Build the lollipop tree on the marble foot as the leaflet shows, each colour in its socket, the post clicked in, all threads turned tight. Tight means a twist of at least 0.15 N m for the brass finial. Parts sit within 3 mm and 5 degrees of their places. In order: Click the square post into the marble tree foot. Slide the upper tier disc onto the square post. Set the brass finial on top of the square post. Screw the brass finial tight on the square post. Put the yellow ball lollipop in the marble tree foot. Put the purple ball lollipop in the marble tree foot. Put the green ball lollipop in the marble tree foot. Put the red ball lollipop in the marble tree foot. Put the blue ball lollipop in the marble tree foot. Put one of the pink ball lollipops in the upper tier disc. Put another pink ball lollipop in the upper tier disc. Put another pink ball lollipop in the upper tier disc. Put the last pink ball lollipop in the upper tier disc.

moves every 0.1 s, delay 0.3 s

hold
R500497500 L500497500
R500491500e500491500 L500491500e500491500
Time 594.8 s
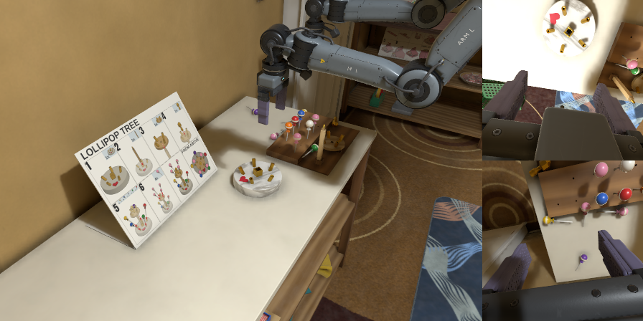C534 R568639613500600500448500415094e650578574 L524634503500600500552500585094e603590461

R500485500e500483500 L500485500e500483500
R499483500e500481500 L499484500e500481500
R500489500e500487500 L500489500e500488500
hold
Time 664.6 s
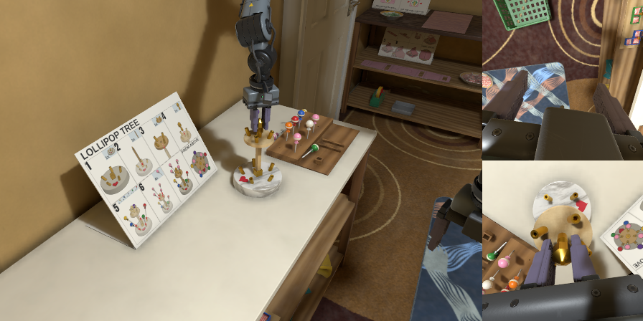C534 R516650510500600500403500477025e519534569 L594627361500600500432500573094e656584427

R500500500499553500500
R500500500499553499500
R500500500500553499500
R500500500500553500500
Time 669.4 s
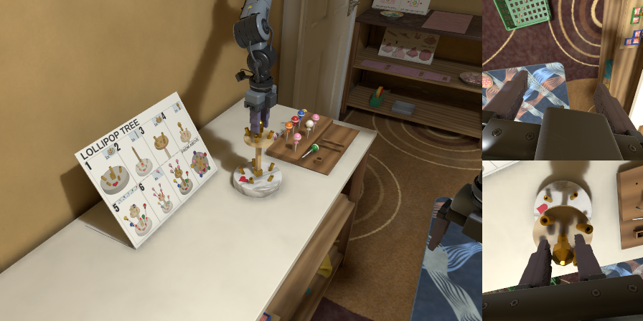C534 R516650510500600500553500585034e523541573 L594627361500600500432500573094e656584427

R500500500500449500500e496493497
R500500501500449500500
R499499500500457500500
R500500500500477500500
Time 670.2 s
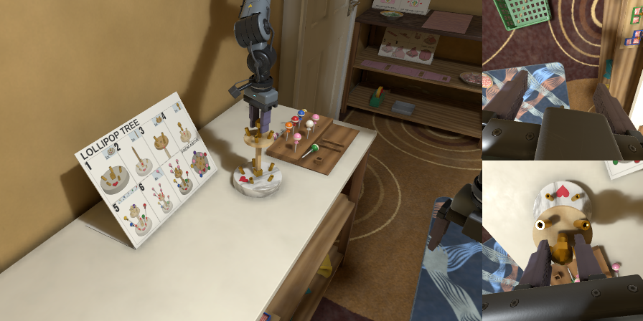C534 R515650510500600500434500575034e521537571 L594627361500600500432500573094e656584427

hold
hold
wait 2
R500500500500508500500
R500500500500528500500
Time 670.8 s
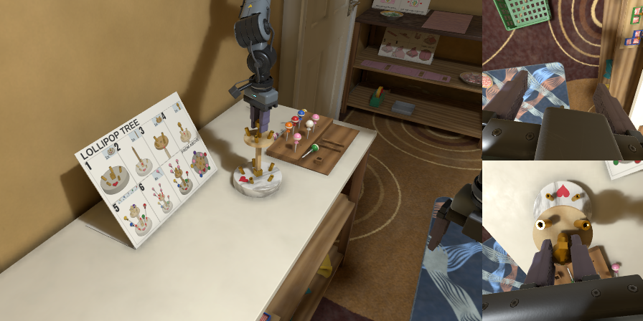C534 R516650510500600500434500575025e521537571 L594627361500600500432500573094e656584427

R500500500500543500500
R500500500500548500500
R500500500500549500500
R500500500500550500500e502502502
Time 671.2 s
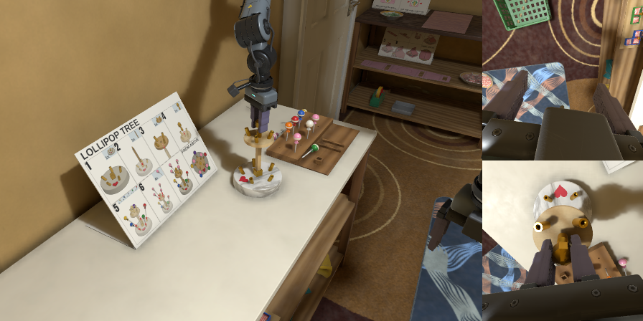C534 R516650510500600500449500586025e521538571 L594627361500600500432500573094e656584427

R500500500499550500500
R500500500499550500500
R500500500500549500500
R500500500500549500500
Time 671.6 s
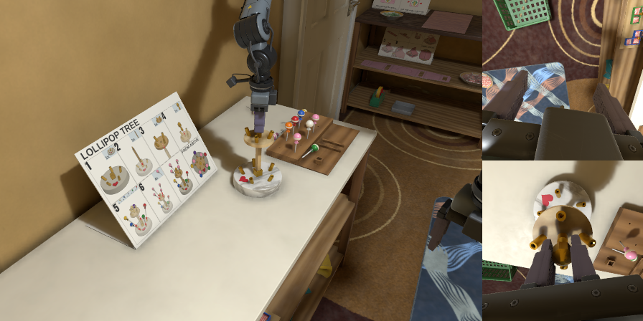C534 R516650510500600500522500598025e523540572 L594627361500600500432500573094e656584427

R500500500500550500500
R500500500500550500500
R500500500500549500500
R500500500499549500500e502502502
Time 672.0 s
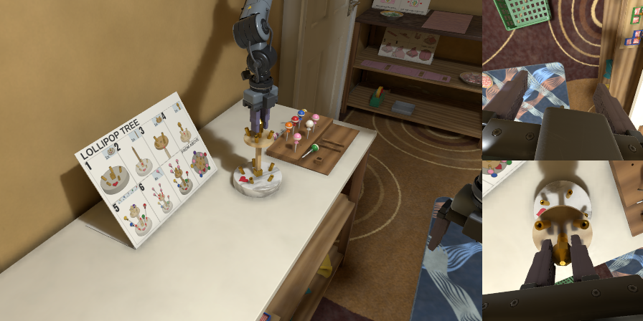C534 R516650510500600500583500556025e524542573 L594627361500600500432500573094e656584427

R500500500499550500500
R500500500500550500500
R500500500500550500500
R500500500500550500500
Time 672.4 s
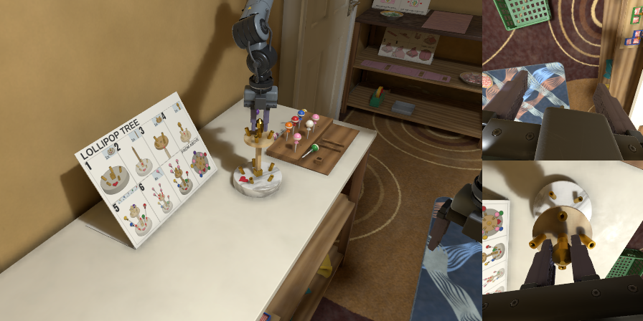C534 R516650510500600500599500484025e526544574 L594627361500600500432500573094e656584427

R500500500500542500500
R499500500500523500500
R500500500500508500500
R500500500
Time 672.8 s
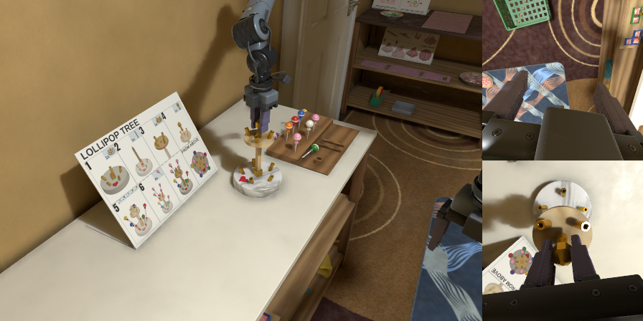C534 R516650510500600500561500421025e528547575 L594627361500600500432500573094e656584427

hold
R500500500500509500500
R500500500500529500500
R500500500500537500500
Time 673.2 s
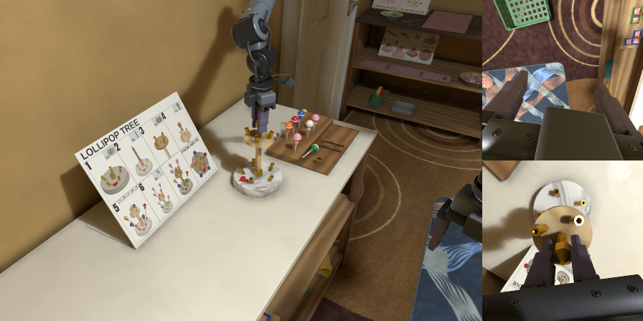C534 R516650510500600500544500410025e528547576 L594627361500600500432500573094e656584427

R500500500500523500500e500500501
hold
R499500500
hold
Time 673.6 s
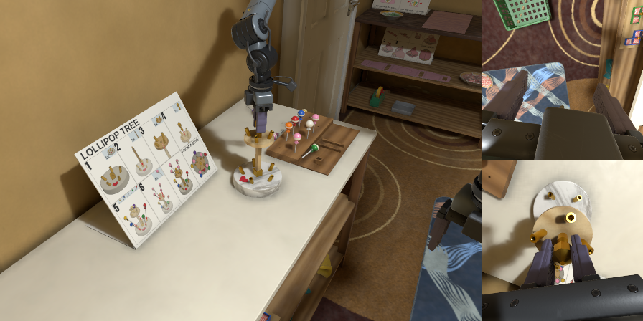C534 R516650510500600500512500401025e529549576 L594627361500600500432500573094e656584427

R499500500500501500512
hold
hold
hold
hold
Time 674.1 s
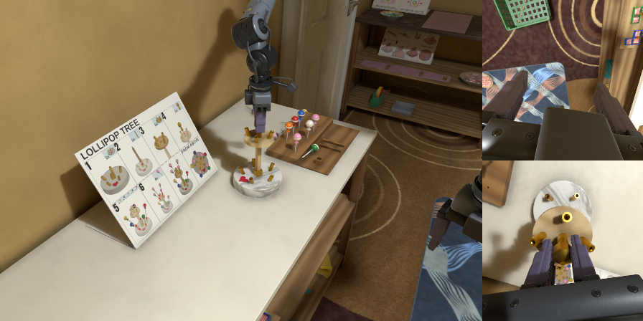C534 R516650510500600500506500400025e529548576 L594627361500600500432500573094e656584427

hold
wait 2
R501477501
R503457505500499500494
R506464520499496502500
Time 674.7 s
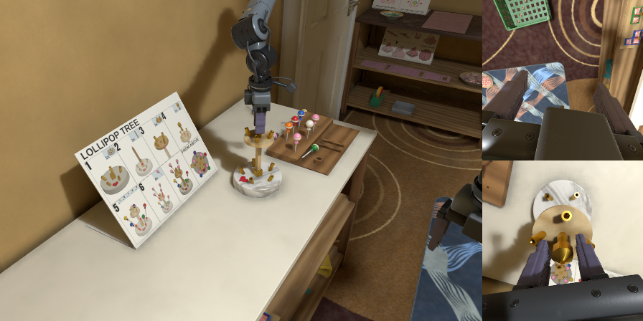C534 R515650510500600500505500400037e529548576 L594627361500600500432500573094e656584427

R514483536499494502500
R519500546499493502500
R519511546499492502500
R519518546499492503500
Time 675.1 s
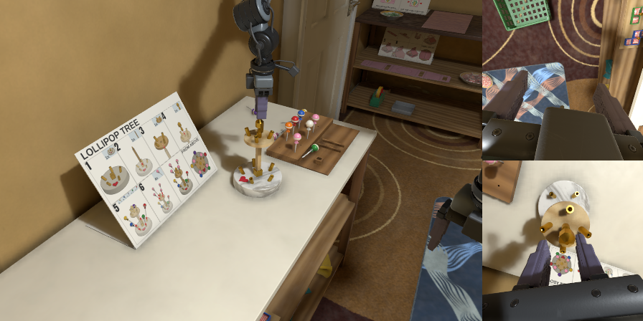C534 R517637514498600499508499400031e528541582 L594627361500600500432500573094e656584427

R519520545499492503500
R518520546498492502500
R518520545498492503500
R518521545499492503500
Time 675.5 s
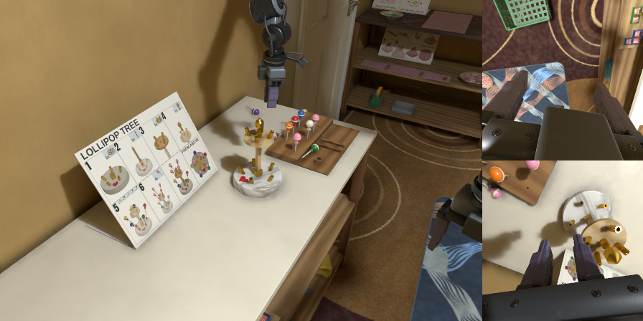C534 R525641534495600498519499402031e532527596 L594627361500600500432500573094e656584427

R519521545499492503500
R518521545498492503500
R518521545498492503500
R518521544498492503500
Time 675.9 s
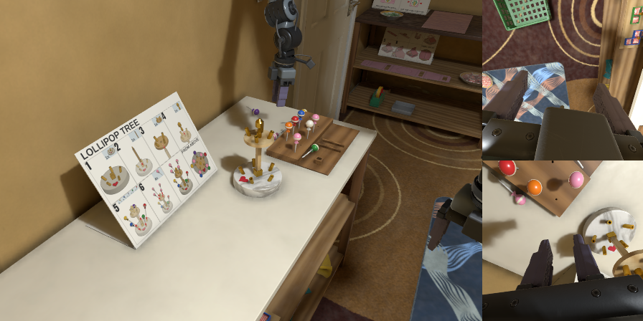C534 R534650554491600495531498405031e535519602 L594627361500600500432500573094e656584427

R518521544499493503500
R518521544499493503500
R519521544498492503500
R519521544498492503500
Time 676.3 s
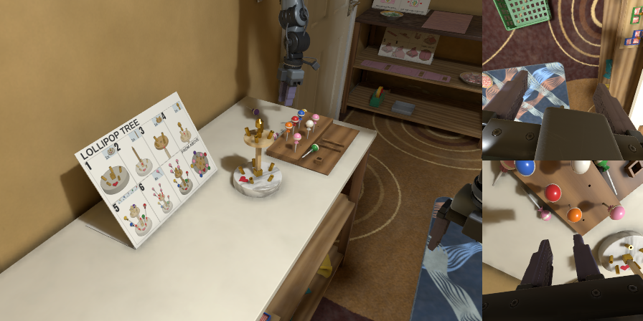C534 R542660574488599492543498410031e538519605 L594627361500600500432500573094e656584427

R518520545499492503500
R518520544499492503500
R519521544499493503500e520529503
R519521544499493503500
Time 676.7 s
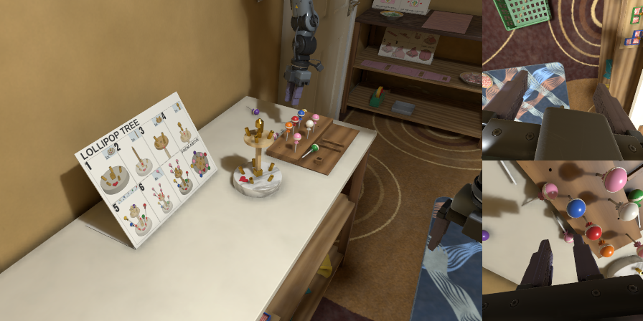C534 R551669593485598488553498416031e543527607 L594627361500600500432500573094e656584427

R517522542499493503500
R512528533500494502500
R506531519500496502500
R501520507500498501500
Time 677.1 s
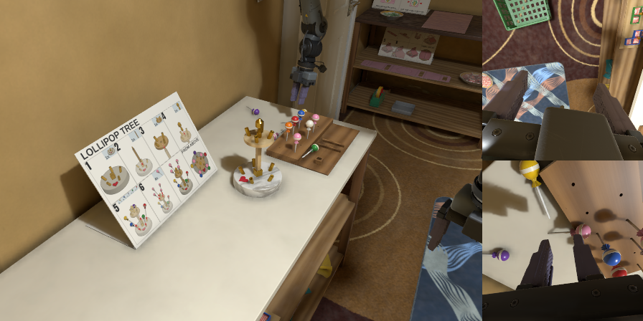C534 R559678613482597484563499423031e552540608 L594627361500600500432500573094e656584427

R500507503
hold
hold
hold
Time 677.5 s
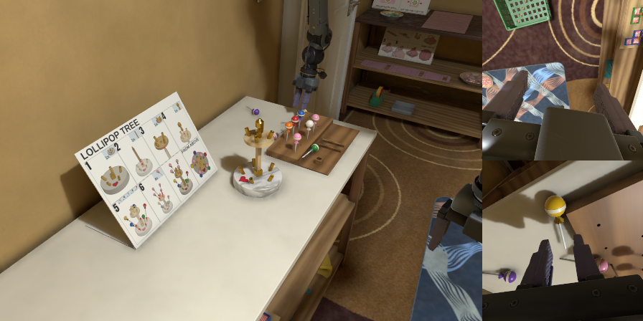C534 R563689622481597482569499427031e565553607 L595627361500600500432500573094e656584427

hold
R500499500500500500482
hold
hold
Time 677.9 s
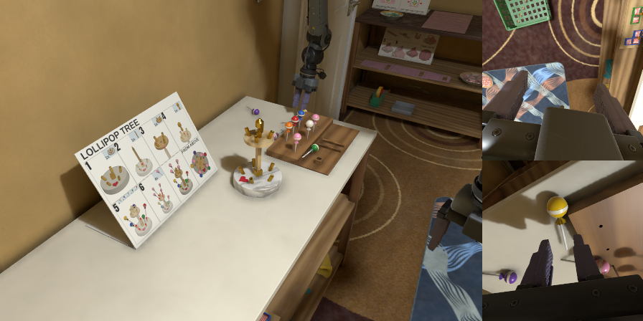C534 R563689623481597482568500427031e565553607 L594627361500600500432500573094e656584427

hold
hold
hold
R499505499
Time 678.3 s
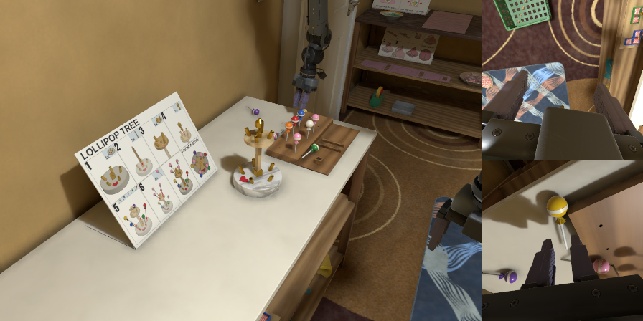C534 R563689623481597482568500427017e565553607 L594627361500600500432500573094e656584427

R498513498500501500500
R498517497
R497516497
R496514497
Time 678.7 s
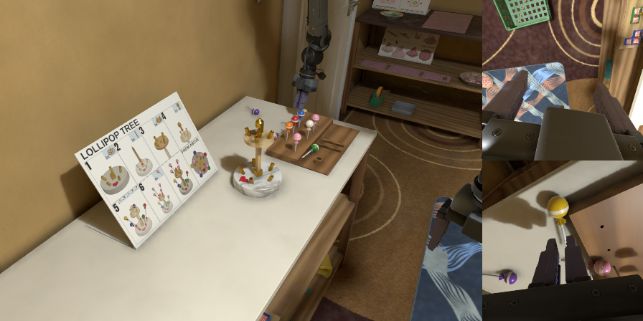C534 R562691623481597482568500427013e565554607 L594627362500600500432500573094e656584427

R497514497
R498510498
R500505499
hold
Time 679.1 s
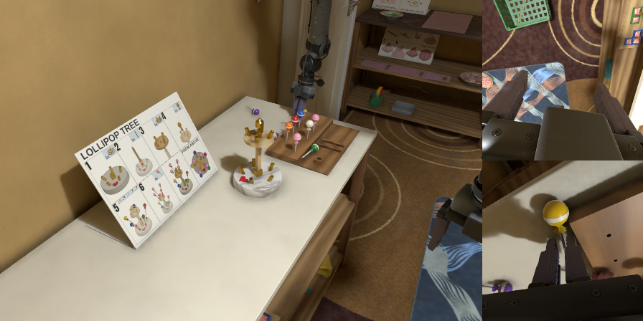C534 R561698621481597482568500427013e570561603 L594627361500600500432500573094e656584427

hold
R500500500501500500487
hold
hold
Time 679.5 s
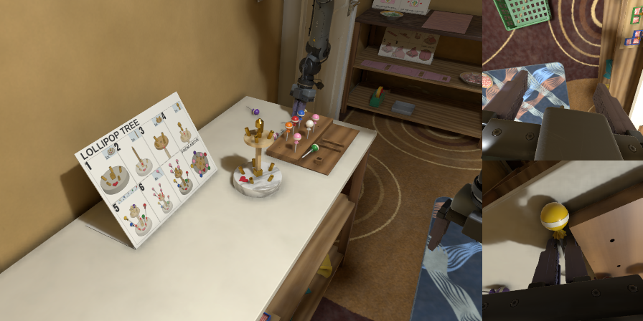C534 R561700621481597482568500426013e573564601 L594627361500600500432500573094e656584427

hold
hold
hold
hold
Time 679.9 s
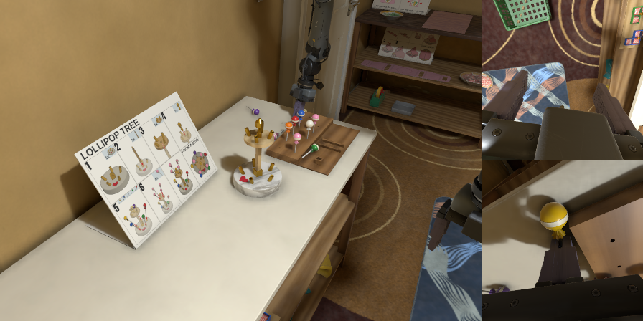C534 R561700621481597483568500427003e572564601 L594627361500600500432500573094e656584427

hold
R500483500
R500466500499500500500
R498459502e468460515
R501463499e473466509
R501478498
R500493500
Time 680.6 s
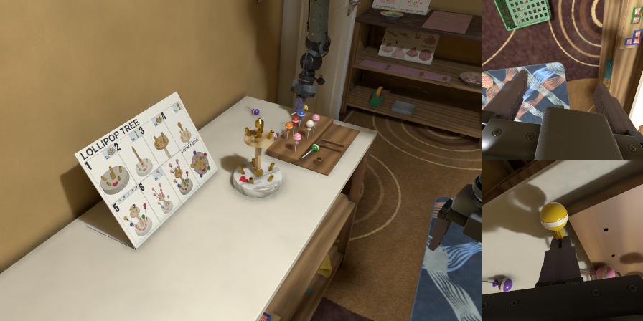C534 R561693621481597483568500426002e566555606 L594627361500600500432500573094e656584427

hold
hold
R493498490505495503500
R488495479510489506500
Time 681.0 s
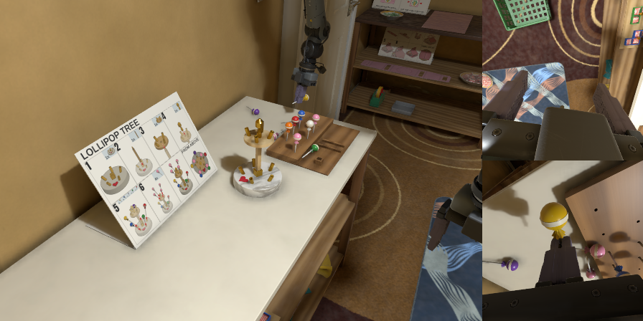C534 R561682621481597482568500426002e559546608 L594627361500600500432500573094e656584427

R485493474512487507500
R486493476512488507500
R486493476512488506500
R485493475512487507500
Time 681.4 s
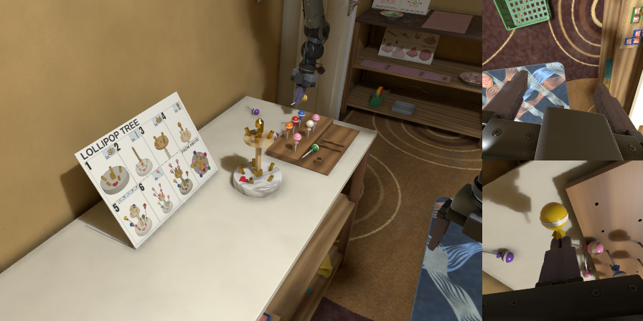C534 R558681616478597488573508433002e555543608 L594627361500600500432500573094e656584427

R485493475512487507500
R486493476512488507500
R485492476511488507500
R485492475511488507500
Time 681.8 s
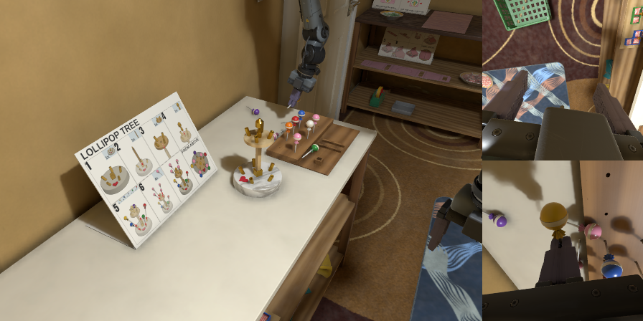C534 R552678605469595501583527451002e549540606 L594627361500600500432500573094e656584427

R485493475512488507500
R485493474512487507500
R485492474511487507500
R485492474511488507500
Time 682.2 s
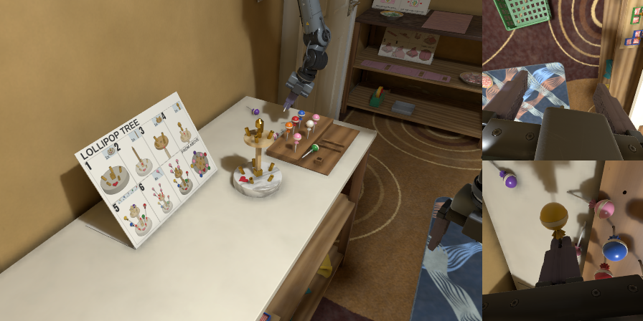C534 R545675595459590510587543474002e547540604 L594627361500600500432500573094e656584427

R485492474512488507500
R486492474512487507500e497517485
R485493474512487507500
R484493474512488507500
